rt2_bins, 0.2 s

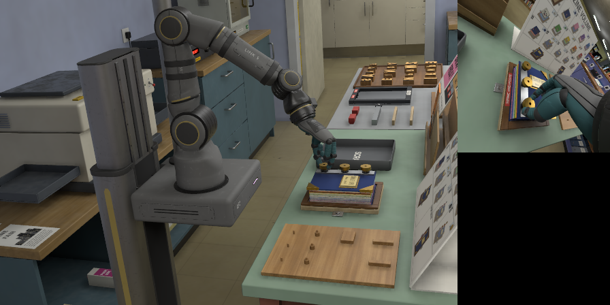R 397 -4 73, -1 0 -100, 83 -56 -1, 9, tips 13 24 104, 13 55 105, 6 37 53. Base. Camera 635 -1274 588, -34 88 -34, 94 32 -10

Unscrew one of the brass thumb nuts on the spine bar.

0 128 128 128 128 128 186 255 128 128 128 128 128 128 128 128 128 128 128 128
